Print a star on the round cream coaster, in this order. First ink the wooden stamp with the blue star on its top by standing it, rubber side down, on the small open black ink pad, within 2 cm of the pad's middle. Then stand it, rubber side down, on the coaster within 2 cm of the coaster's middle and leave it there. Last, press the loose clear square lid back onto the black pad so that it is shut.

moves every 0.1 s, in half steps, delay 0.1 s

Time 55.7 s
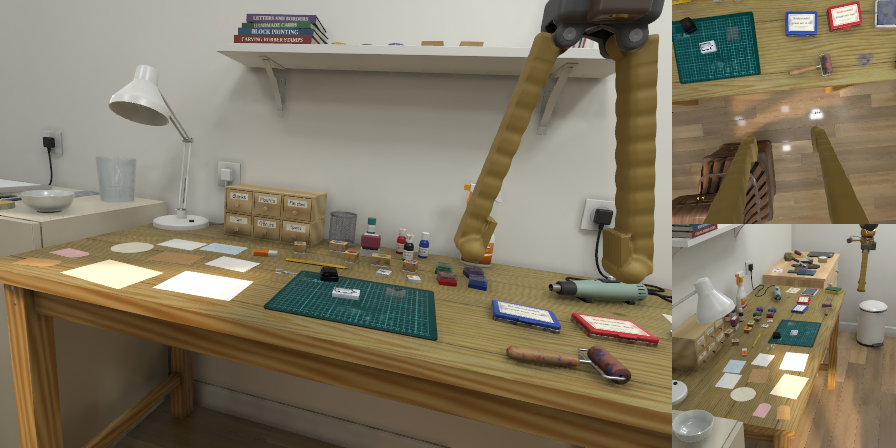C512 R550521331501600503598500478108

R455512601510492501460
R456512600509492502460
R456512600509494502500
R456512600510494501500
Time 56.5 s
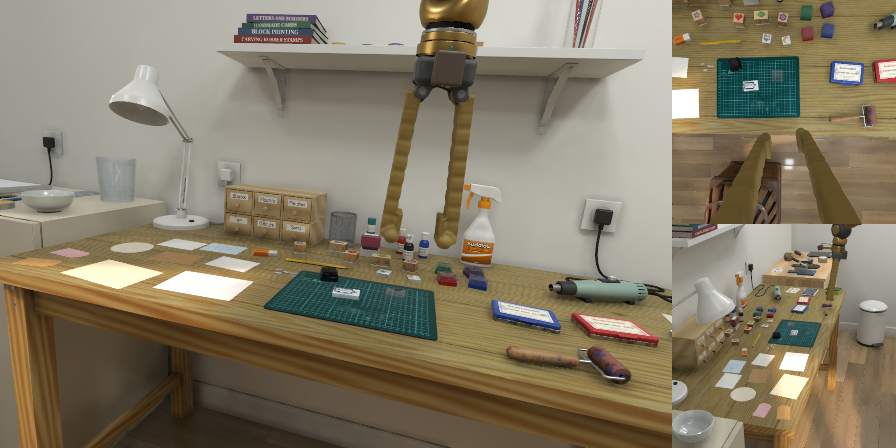C512 R531527374500599512599501489050

R456512600509494502500
R456512600508494499500
R455512601508492499500
R455514601510492501500
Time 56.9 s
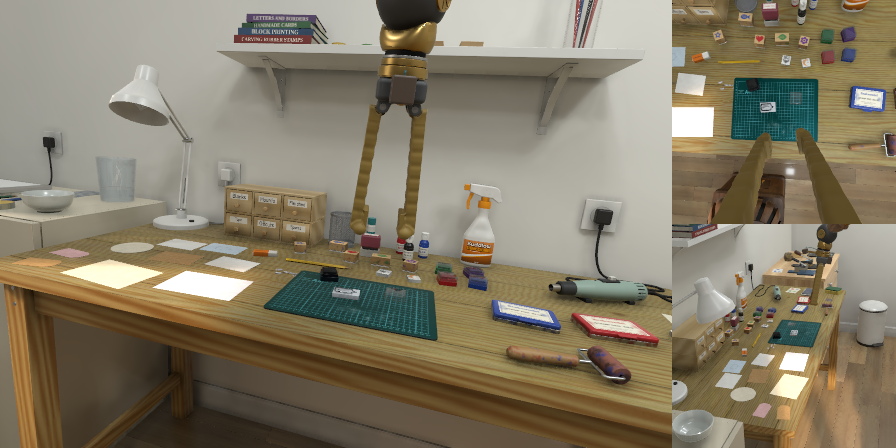C512 R521530398500599516600501494050

R458514601510494501500
R456512600509494502500
R456512600509494502500
R456514600510492501500
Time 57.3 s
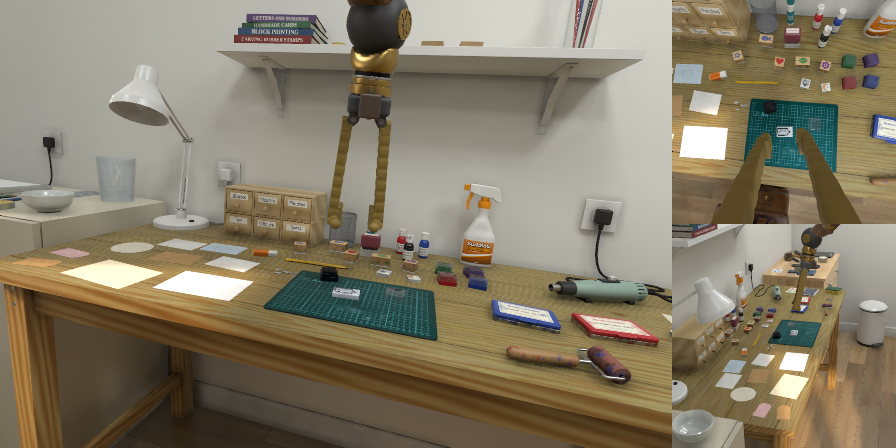C512 R511533420499598521600501499050

R456512600508492499500
R456512600508494499500
R456512600509494502500
R456512600509494502500
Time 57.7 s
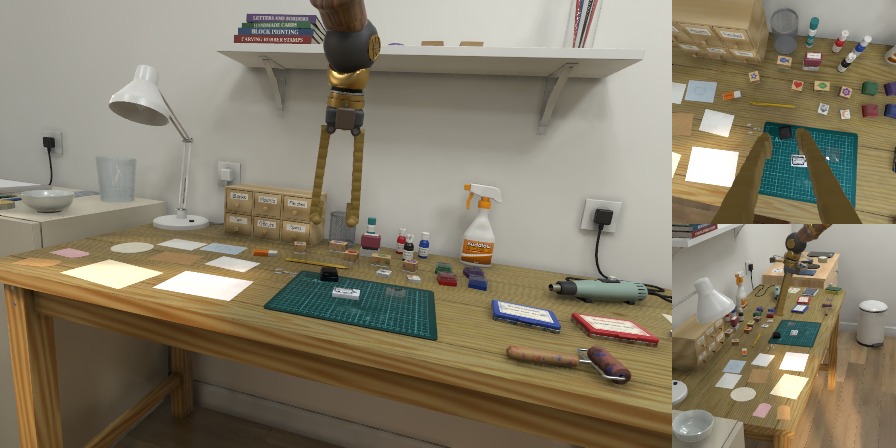C512 R503535438499597524600501503050

R456514600510494501500
R456512600510492501500
R456516600510492501500
R458522598510492501500
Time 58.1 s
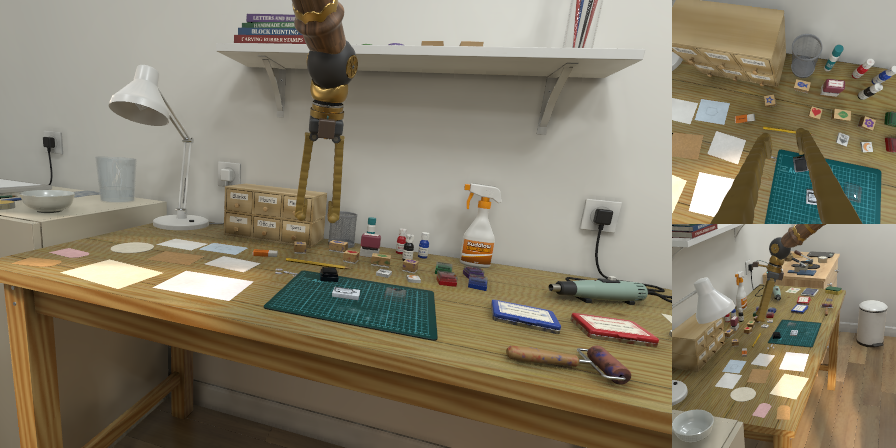C512 R492538462497596529600501509050

R461532591508494499500
R470542580506496500500
R477542560
R489536538
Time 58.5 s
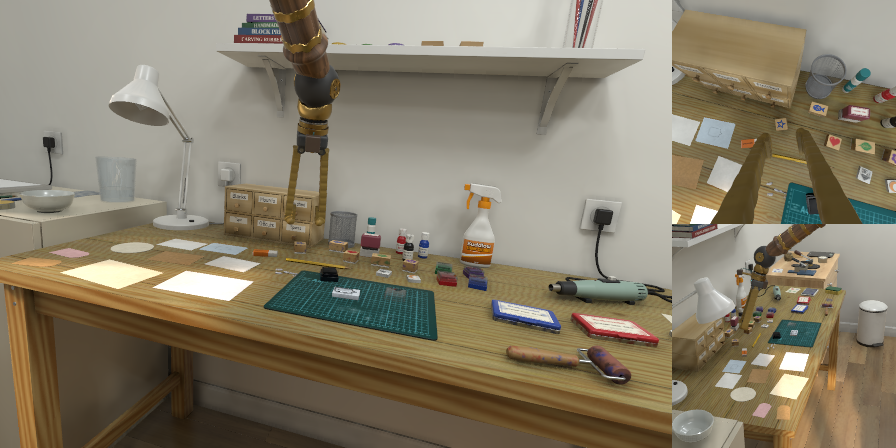C512 R484546481496595532599500513050

R497524519504500501500
R499514507
R500508503
R500506503
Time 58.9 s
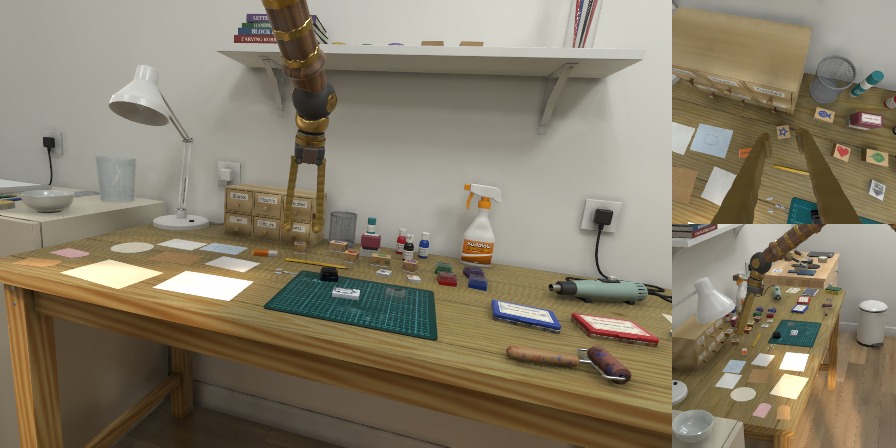C512 R483550484495594533599500513050

hold
hold
R500500500
R499510504
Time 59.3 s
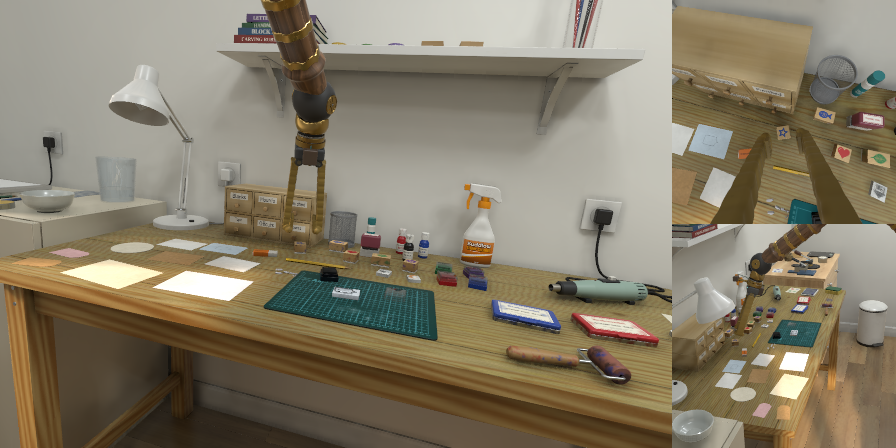C512 R483551485495594534599500513050

R498524509
R495540515
R496550517
R497546516
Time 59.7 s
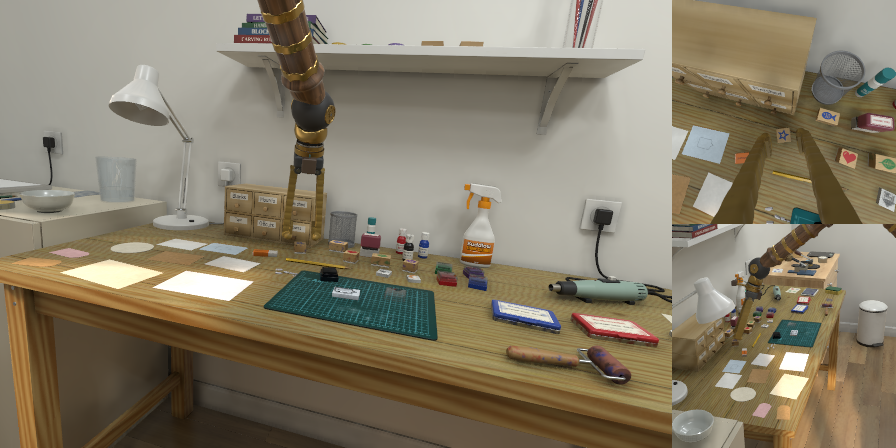C512 R482557487495594534599500513050

R497536513500500500488
R498522509
R499516504
R500506503
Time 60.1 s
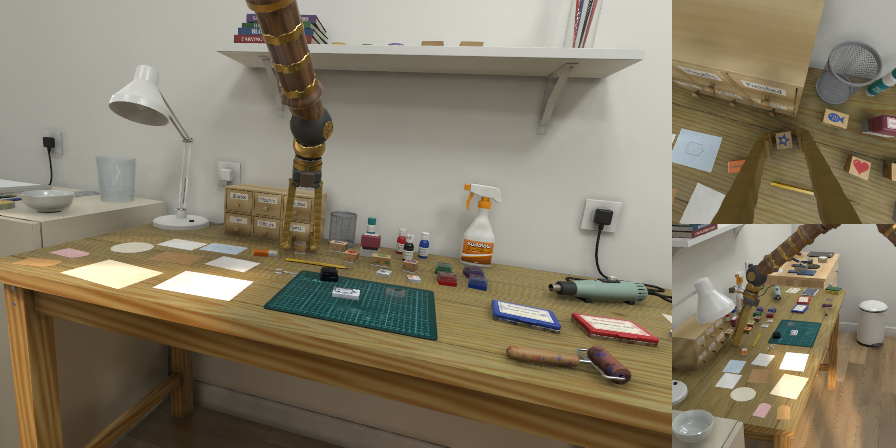C512 R482565490495594533599500513049

hold
R500498500500500500482
hold
hold
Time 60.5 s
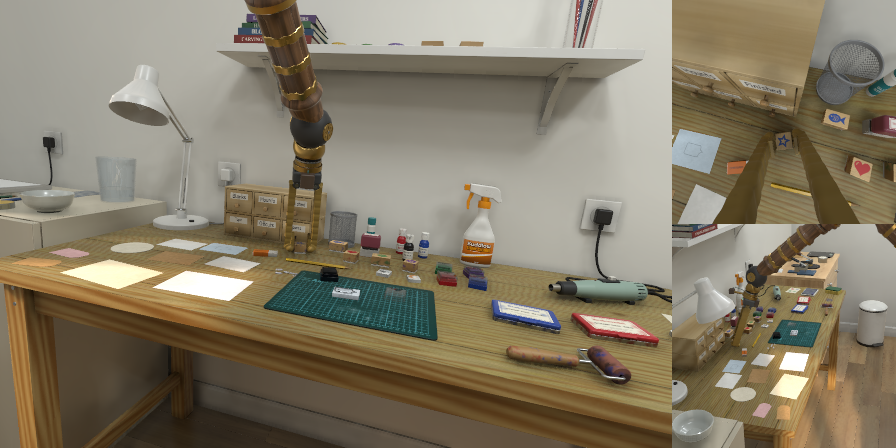C512 R482565490495594534599500513032

hold
hold
hold
hold
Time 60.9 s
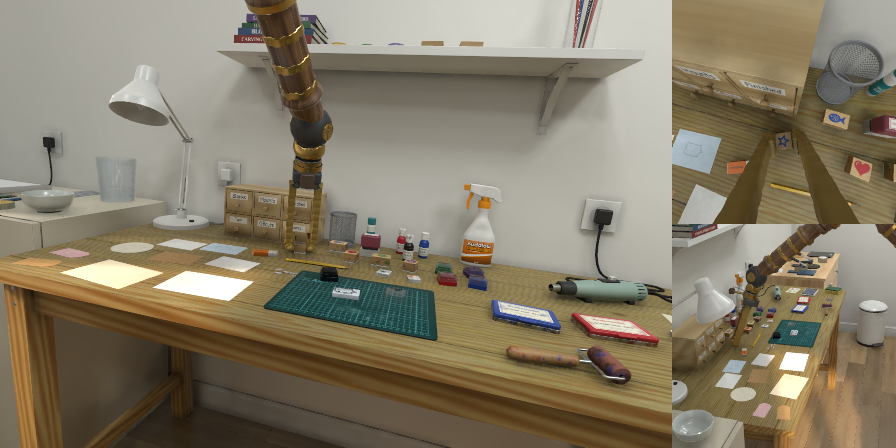C512 R482565490495594534599500513030

hold
R500482500
R500462497
R506438487
R514430472
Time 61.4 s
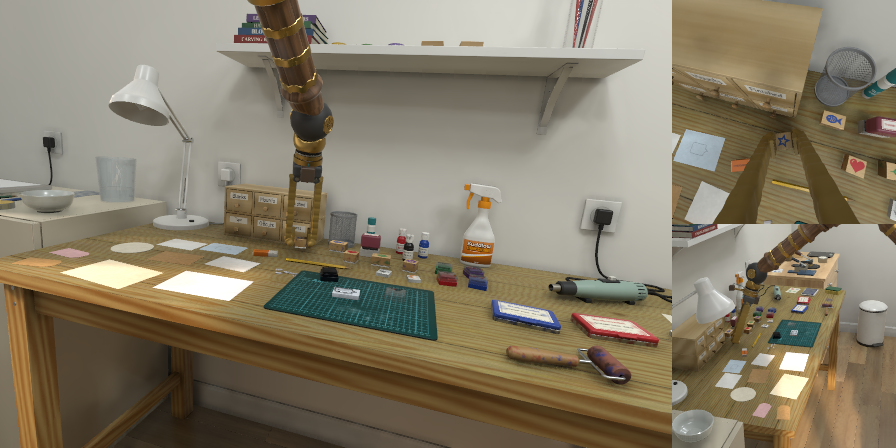C512 R482560489495594534599500513030

R524440444
R534468418
R540482405
R540486402
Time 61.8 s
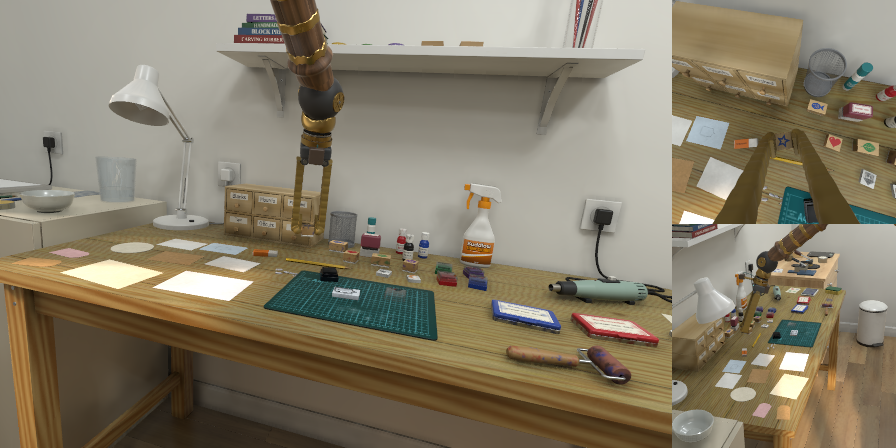C512 R488550476495594535599500513030

R542488402
R541488403
R540490408
R535494417
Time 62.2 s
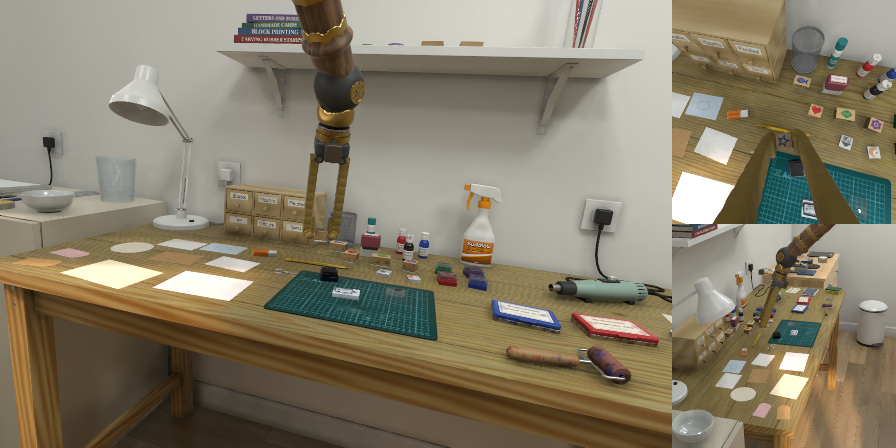C512 R497547455495594535599501513030

R526498436
R518502455
R509508474
R505510488
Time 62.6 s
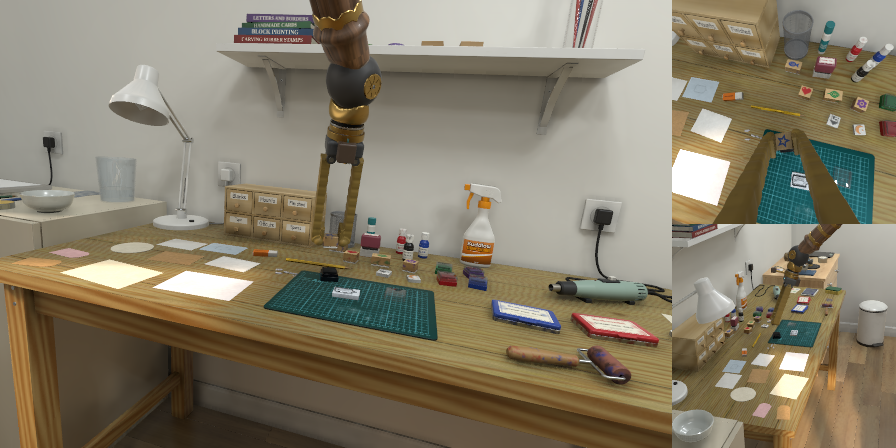C512 R502547443495594534599501513030

hold
R501504498
hold
hold
